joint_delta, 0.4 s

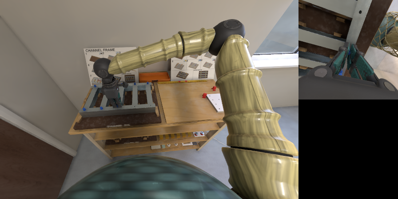R joints 113 10 79 112 109 76 2, 523 191 108, 0 0 -100, -100 -10 0, 6. Torso joints 553. Base. Head 0 46. Camera 131 0 553, 70 0 -72, 0 -100 0

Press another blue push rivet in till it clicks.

R494500493502491489507494 B500500500
